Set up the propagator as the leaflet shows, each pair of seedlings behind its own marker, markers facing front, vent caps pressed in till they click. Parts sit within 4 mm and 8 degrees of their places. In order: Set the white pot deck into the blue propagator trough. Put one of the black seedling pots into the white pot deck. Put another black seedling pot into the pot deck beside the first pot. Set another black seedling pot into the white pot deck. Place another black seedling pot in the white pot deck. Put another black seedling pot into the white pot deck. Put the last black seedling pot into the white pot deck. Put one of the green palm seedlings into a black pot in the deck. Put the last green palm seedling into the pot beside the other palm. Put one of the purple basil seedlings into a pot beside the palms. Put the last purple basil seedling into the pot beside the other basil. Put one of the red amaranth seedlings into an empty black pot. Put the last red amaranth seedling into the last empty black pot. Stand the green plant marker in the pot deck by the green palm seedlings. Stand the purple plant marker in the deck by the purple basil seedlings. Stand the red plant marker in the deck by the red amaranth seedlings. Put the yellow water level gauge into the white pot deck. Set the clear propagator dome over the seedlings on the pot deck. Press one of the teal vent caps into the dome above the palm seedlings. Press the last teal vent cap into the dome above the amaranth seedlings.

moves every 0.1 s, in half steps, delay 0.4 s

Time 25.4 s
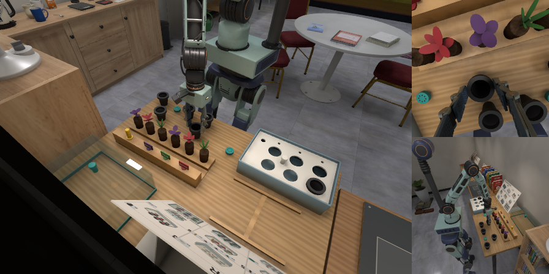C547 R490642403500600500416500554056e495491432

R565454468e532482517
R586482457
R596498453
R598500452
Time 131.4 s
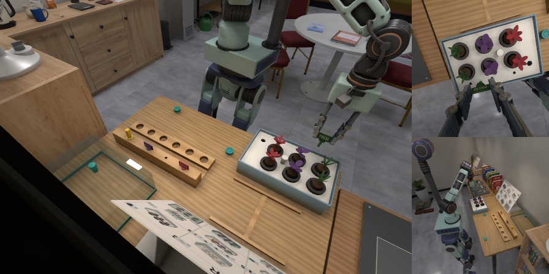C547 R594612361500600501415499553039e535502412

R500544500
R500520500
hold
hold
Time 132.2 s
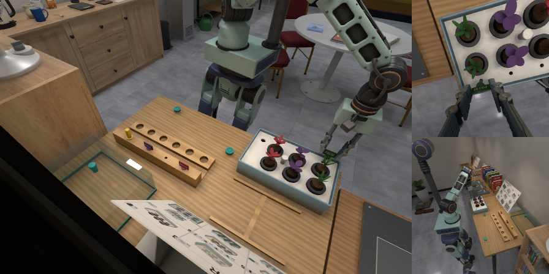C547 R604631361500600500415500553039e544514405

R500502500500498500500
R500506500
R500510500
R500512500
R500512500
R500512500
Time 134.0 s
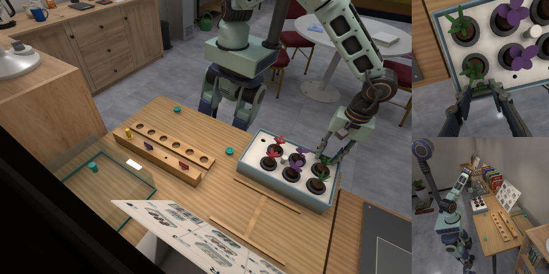C547 R604639361500600500415500553039e546518403

hold
hold
hold
R500474500
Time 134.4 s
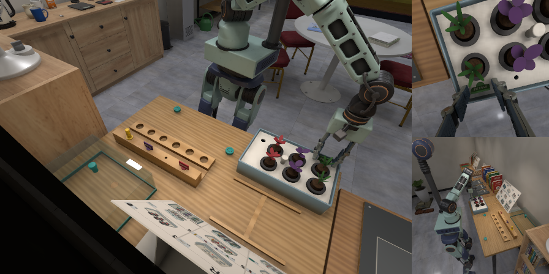C547 R604640361501600500415501553050e545519403

R497448499
R488426500
R473422503501498502506
R442442506
R414470507
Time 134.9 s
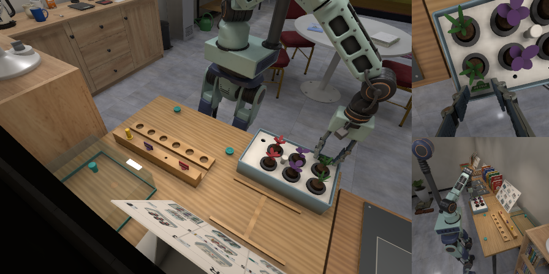C547 R604636361501600500415501553050e544518403

R399492509e431468518
R397500509
R394500508
R395500510
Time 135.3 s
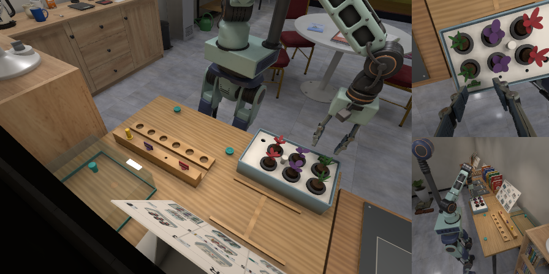C547 R595622362500600500415501552056e538507409

R397500509
R394500508
R395500510e441486526
R395500510e441490526
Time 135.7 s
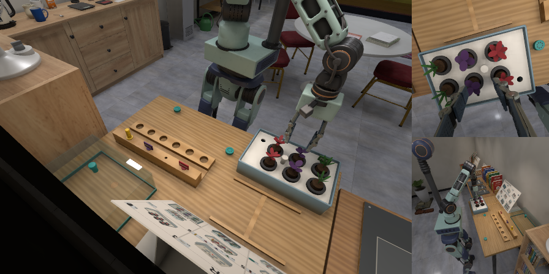C547 R572622364501600500415501552056e523500413

R397502509e446490527
R395500510e450492529
R395500510e449494532
R395500510e451496531
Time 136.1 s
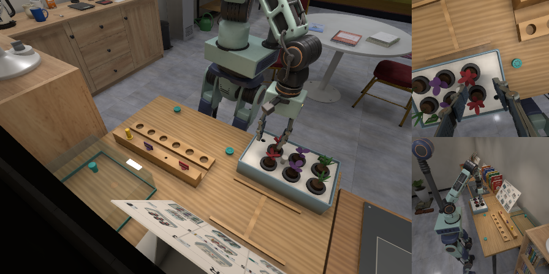C547 R549622366501600500415501552056e510496420

R397500509e454498529
R396500507e454500529
R394500508e454504529
R395500510e456506528
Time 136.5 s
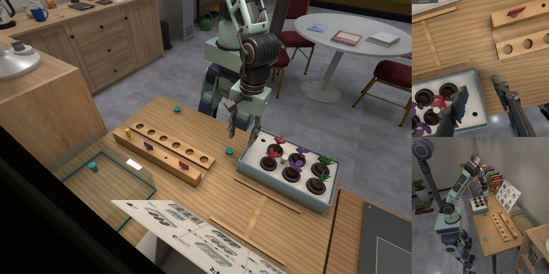C547 R526622368501600500415501552056e498494426

R397500509e458508527
R395500510e459510526
R395500510e459512526
R392500509499500503500e459516526
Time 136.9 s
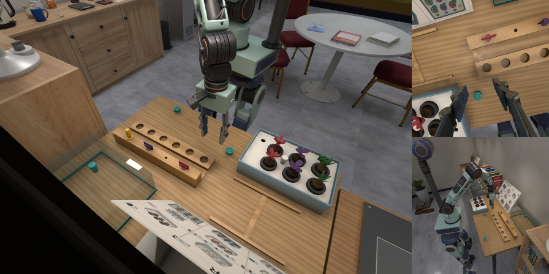C547 R503622369501600500415501552056e488494433

R392500509e460520523
R395500510e462520522
R397504509e461524517
R401510508e464528514
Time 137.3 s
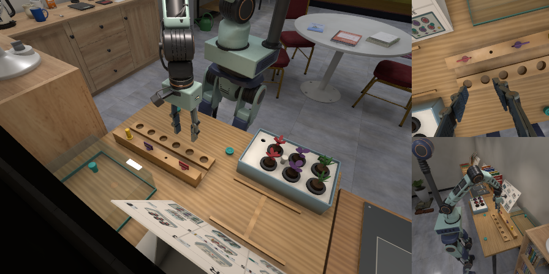C547 R480622371501600500415501552056e478496439

R422530507e466536503
R449550506
R477552501
R493538500
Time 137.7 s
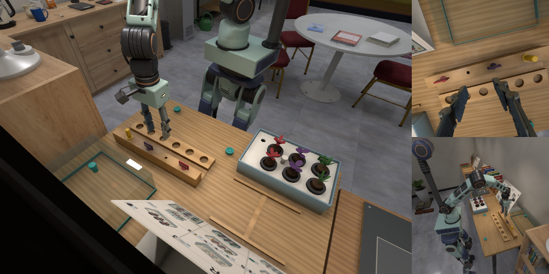C547 R457622373501600500415501552056e469501444

R500518500
R503506501
hold
hold
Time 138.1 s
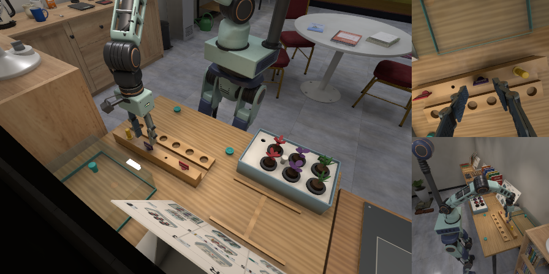C547 R448632374501600500415501552056e463509444

R500516500
R500534500
R499538498
R499528498
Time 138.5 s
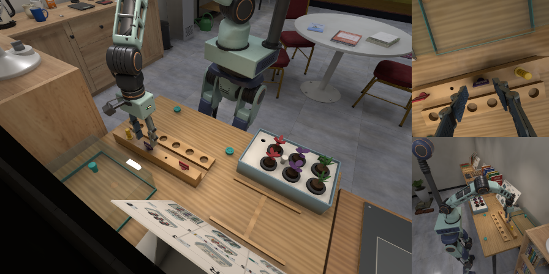C547 R448633374501600500415500552056e463510443

R501518502
R500508500
hold
hold
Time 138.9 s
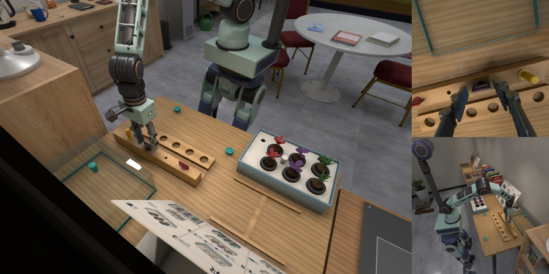C547 R448640374501600500415500552056e462513441

R500500500500500500477
hold
hold
hold
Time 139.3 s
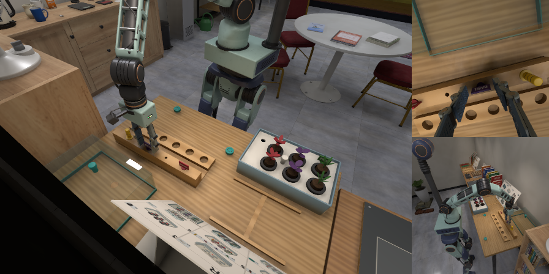C547 R448641374500600500415500552056e461514440

hold
hold
R500500500500500500493
R500500500500500500504
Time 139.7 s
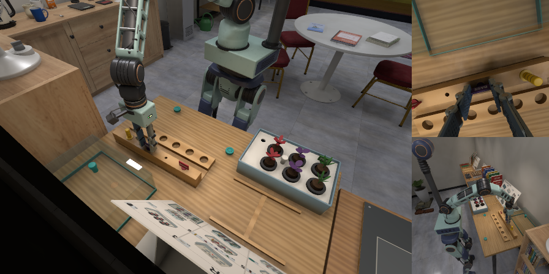C547 R448641374500600500415500552039e461514440

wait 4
R500474500
R500446500
R501418502e514458526
R503402501e518454531
R512400500e524452530
R526410500e528452522
R558442498e534458509
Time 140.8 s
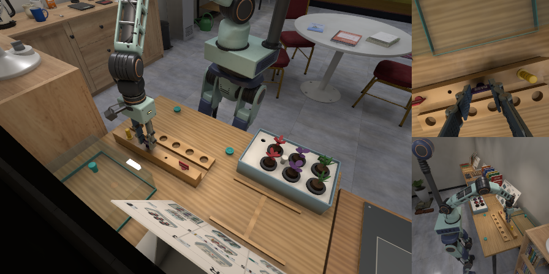C547 R448636374500600500415500552039e463511442

R588472496e539464499
R604492496e541470490
R607498496e541474486
R607500496e540478484
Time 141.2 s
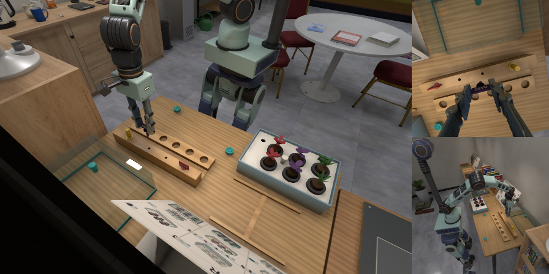C547 R450615374500600500415500552039e468500448

R608500498e540480484
R608500498e539484483
R608500498e539486480
R605500497e541488479
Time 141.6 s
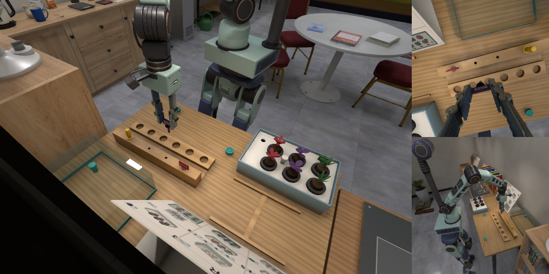C547 R471612374500600500415500552039e477493447

R609500497e542490476
R609500497e541494474
R605500497500502500500e541496474
R606500499
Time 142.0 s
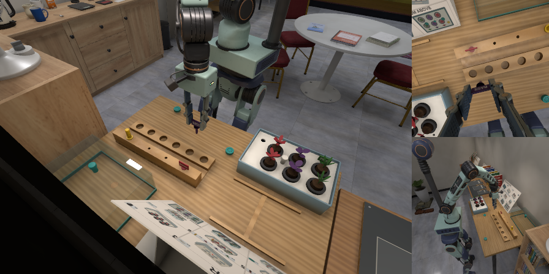C547 R495612373500600500415500552039e486489443

R608500498
R607500496
R607500496
R606500499
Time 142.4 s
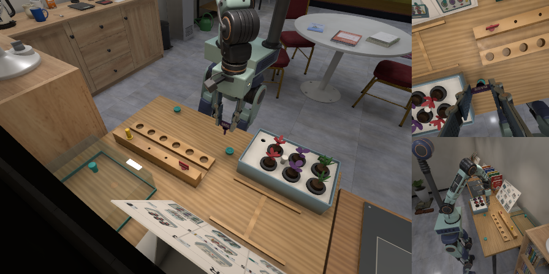C547 R518612373499600500415499553039e496487437

R605500497
R605500497e542518469
R607500496
R608500498
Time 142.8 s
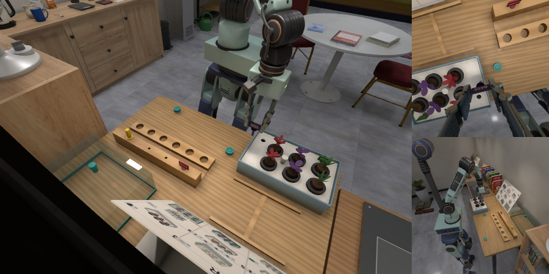C547 R542612372499600501415499553039e506487431

R608504498
R593524498
R570546498
R542566499
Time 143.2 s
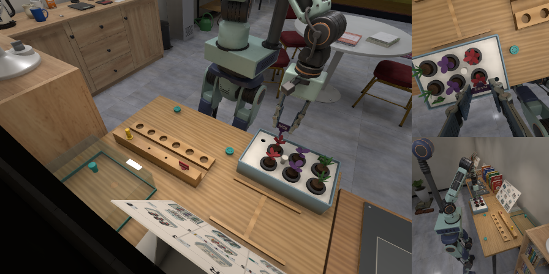C547 R565612372499600500415499553039e517490424

R514576500
R500562500
R498540501e500522481
R500520500e495514489
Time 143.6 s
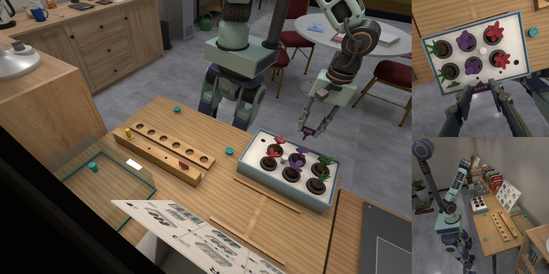C547 R585617371499600501415498553039e529497416

Re498504497
hold
hold
R498500501502500499500
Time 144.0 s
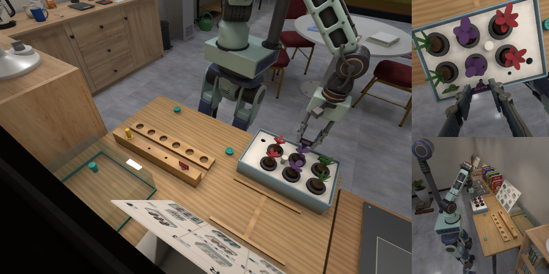C547 R587630371499600500415499553039e533504411

R498504501
R498508501501500497500
R500510500
R500510500
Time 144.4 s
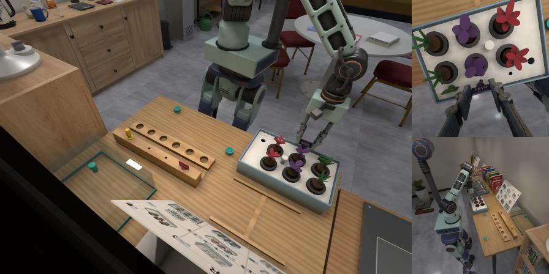C547 R587631371499600500415499553039e532504410

R500512500
R500512500
R500512500
R500510500
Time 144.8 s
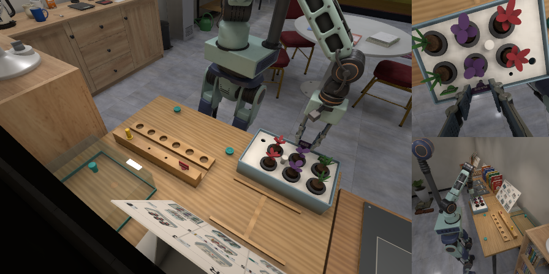C547 R587632372501600501415500553039e532505410

R500510500
R500512500
R500512500
R500512500
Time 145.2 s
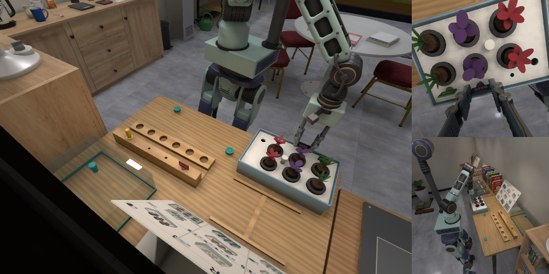C547 R587635372501600501415500553039e532506409

R500512500
R500510500
R500510500500500500511
hold
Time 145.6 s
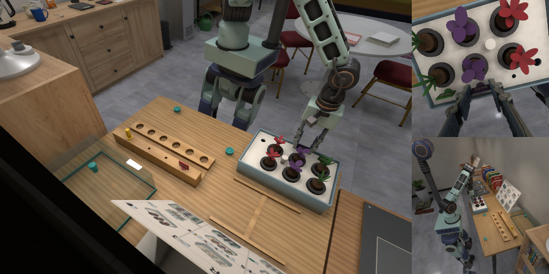C547 R587637371501600501415500553039e533508408

hold
hold
hold
hold
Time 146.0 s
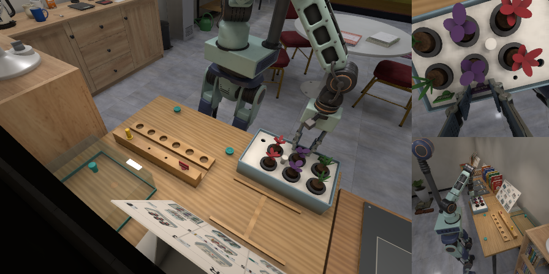C547 R587640372501600501415500553041e534509407

R500476500
R498448501
R493424500
R479416497500500500506
R451434491
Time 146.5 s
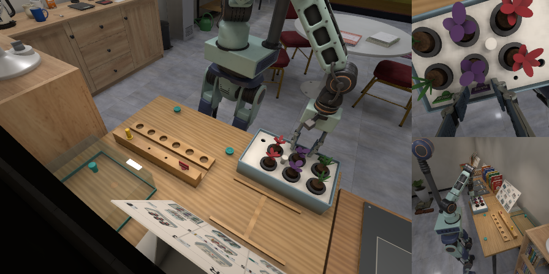C547 R587640371501600501415500553050e534509407

R420464487e443476522
R402490484501500502500e439488515
R398498482
R397500483
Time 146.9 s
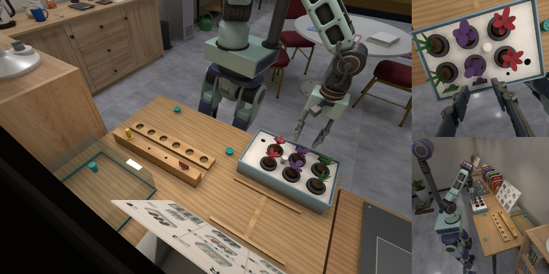C547 R585625371501600500415501553050e530500413

R394500482
R397500483
R397500483
R396500481e445506514
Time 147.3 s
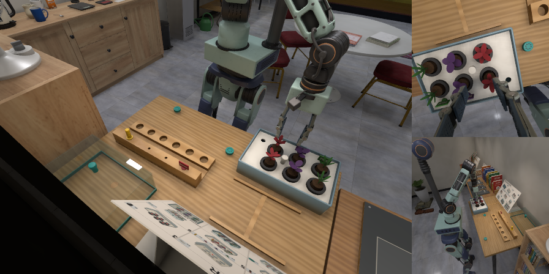C547 R566620368501600500415500553056e517496418

R397500483e445508514
R397502483e450510515
R396502481e455512515
R397500483e456512513
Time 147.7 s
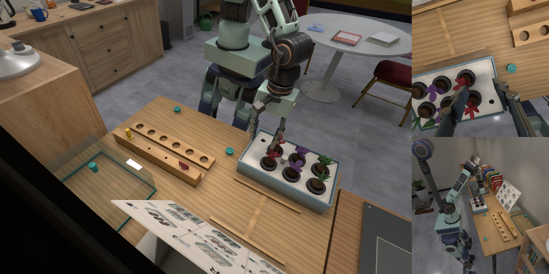C547 R543620364501600500415501553056e505495422

R395498484e456514513
R397500483e455518512
R397502483499500503500e459522510
R398506482
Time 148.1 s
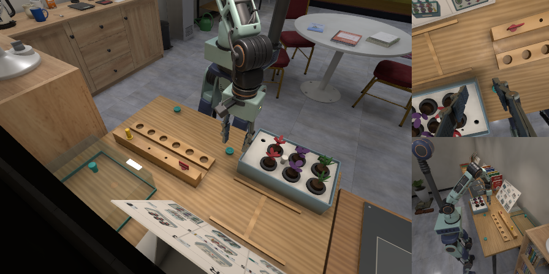C547 R520621360501600501415501553056e494498425

R408516485
R431538489
R461558494
R485556495
